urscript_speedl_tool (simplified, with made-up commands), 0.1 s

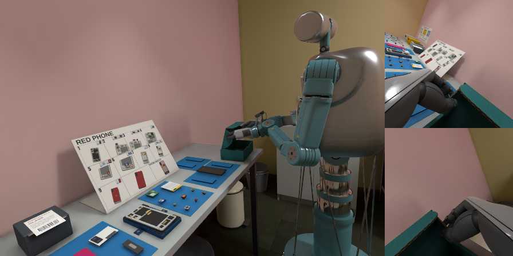R 290 294 1296, -93 36 11, 10 -4 99, 1, tips 15 36 124, 21 53 126, 4 51 125. L 185 292 1127, -52 35 78, 84 4 54, 1, tips 16 -38 124, 21 -56 125, 4 -54 126. Base. Camera 433, -2 19 98, 100 9 0

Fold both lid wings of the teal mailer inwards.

right: speedl(in_tool([-0.034, -0.024, -0.015, -0.02, 0.19, -0.02]), a=5)
right: rq_move(254)
right: set_thumb([0.000, 0.000, 0.000])
right: set_index([0.000, 0.000, 0.000])
right: set_middle([0.000, 0.000, 0.000])
left: speedl(in_tool([-0.042, 0.026, -0.004, 0.02, 0.11, 0.05]), a=5)
left: rq_move(255)
left: set_thumb([0.000, 0.000, 0.000])
left: set_index([0.000, 0.000, 0.000])
left: set_middle([0.000, 0.000, 0.000])
set_base([0.000, 0.000, 0.00])
